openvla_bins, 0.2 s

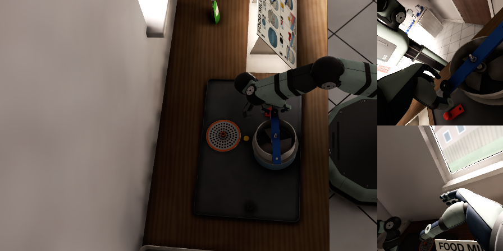R 228 -423 1615, -22 96 -19, -97 -19 13, 81, tips 13 -10 103, 18 89 104, 3 90 105, -11 90 102. L 295 -48 1685, 12 42 90, -99 3 12, 22, tips 15 -15 91, 16 -63 92, 5 -37 55, -8 -35 49. Base. Camera 2463, -13 -41 -90

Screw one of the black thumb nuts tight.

128 128 128 128 128 128 255 128 128 128 128 128 128 128 128 128 128 128 128 127 127 128 118 90 50 81 128 127 128 127 129 128 128 128 130 128 129 130 128 128 128
